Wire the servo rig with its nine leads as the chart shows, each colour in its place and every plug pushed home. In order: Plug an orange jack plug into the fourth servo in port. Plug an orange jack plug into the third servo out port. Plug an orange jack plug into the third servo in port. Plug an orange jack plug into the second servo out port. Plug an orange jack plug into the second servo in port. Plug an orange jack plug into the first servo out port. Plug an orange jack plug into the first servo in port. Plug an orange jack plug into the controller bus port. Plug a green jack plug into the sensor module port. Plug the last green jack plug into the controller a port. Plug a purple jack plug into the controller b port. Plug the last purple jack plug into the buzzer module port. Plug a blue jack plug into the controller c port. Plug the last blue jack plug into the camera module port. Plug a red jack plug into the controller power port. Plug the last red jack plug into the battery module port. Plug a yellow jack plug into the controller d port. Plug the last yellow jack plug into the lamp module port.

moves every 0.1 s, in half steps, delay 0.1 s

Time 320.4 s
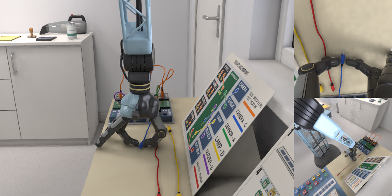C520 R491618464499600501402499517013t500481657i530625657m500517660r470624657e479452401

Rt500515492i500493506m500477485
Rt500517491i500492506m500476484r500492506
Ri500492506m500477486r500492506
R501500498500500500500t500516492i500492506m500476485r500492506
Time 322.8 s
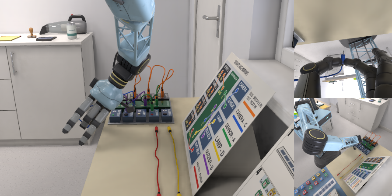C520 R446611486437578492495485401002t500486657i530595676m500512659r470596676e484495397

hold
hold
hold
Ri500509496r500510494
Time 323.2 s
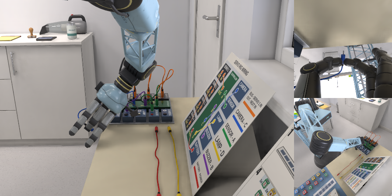C520 R447612487435576489499485401002t500486657i530595676m500512659r470596676e485497399

Ri500518490r500518490
Ri500518490r500517490
Ri500517489r500517488
Ri500514490
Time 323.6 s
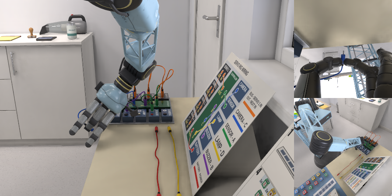C520 R447612487436576489499485401002t500486657i530609668m500512659r470612667e485496399

Ri500512490r500507495
Ri500509493r500507495
Rr500506495
hold
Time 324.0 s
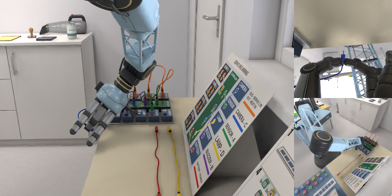C520 R447612487436576489499485401002t500486657i530624657m500512659r470619662e485496399

hold
R513510501
R524520500
R524514500502498491500
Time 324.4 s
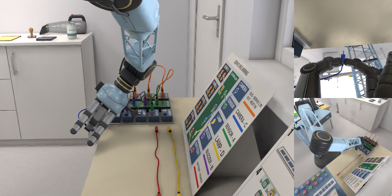C520 R448613487436576489499485401002t500486657i530627655m500512659r470622659e485497399

R518500500506496478500
R516488500506496466500
R521488500507496458500
R527490500507496456500e499418504
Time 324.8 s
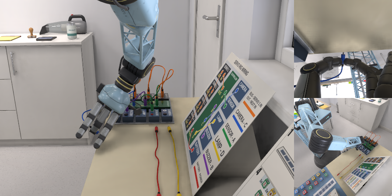C520 R451614487446584490499488401003t500486657i530626655m500512660r470622659e485491400

R528492498508496457500
R523494498509496460500
R518492497506496466500
R508476499504498480500
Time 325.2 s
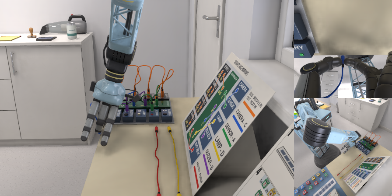C520 R457613487473596494499493400004t500485658i530626655m500512661r470622659e485476402

R502452501504500495500
R500424500505502507500e485456463
R506404502505506512500e479454448
R533410510505524512500e479468439
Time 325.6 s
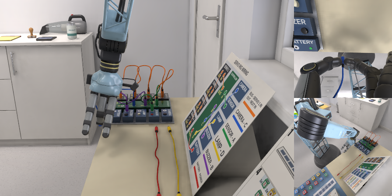C520 R458604487480598497499496400003t500485658i530626655m500512661r470622659e482466400

R565432517506548511500e480484443
R595464525505568507500e487496457
R611488531502578504500
R616500537502580501500
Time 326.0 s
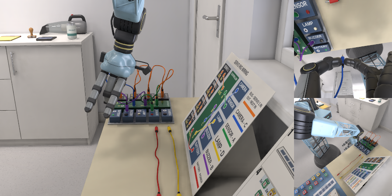C520 R470590490475596508469499405003t500485658i530626655m500512661r470622659e479460389

R614500543503572500500
R607500556503552500500
R600500571501532498500
R590502586
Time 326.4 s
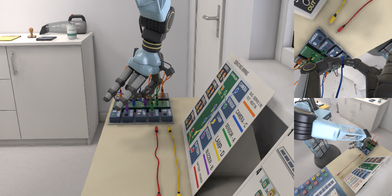C520 R493589499480596520427499432003t500485658i530626655m500512661r470622659e480463392

R580506585500504497500
R560526568
R540544545
R517554523
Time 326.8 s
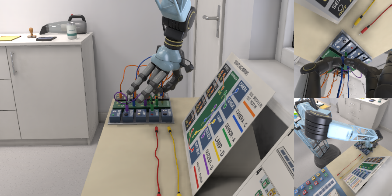C520 R511591515481596521422498437003t500485658i530626655m500512661r470622659e485471407

R505548507
R497530500
hold
hold
